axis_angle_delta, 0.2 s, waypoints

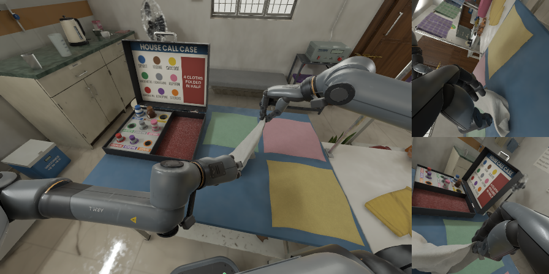R 485 -286 207, 11 17 -98, 86 48 18, 0, tips 15 36 124, 24 48 124, 6 48 125, -14 43 56. L 363 -119 106, 51 -19 -84, 2 98 -21, 34, tips 16 -22 124, 26 -72 124, 6 -72 124, -13 -40 66. Base. Head -11 46. Camera 129 -16 521, 68 -14 -72, -20 -98 0

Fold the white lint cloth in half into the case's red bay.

right position: 0.8 0.8 2.7; rotation: 0.10 -0.14 -0.98 4.1; thumb: 0.3 2.0 -0.7; index: -0.1 -0.7 -0.3; middle: 0.0 -0.8 -0.5; ring: 0.0 0.0 0.0
left position: 0.8 0.6 0.2; rotation: 0.23 -0.83 -0.51 3.9; thumb: 0.0 0.1 0.0; index: 0.0 0.0 0.0; middle: 0.0 0.0 0.0; ring: 0.0 -0.1 0.0
base: 0.0 0.0 0.0
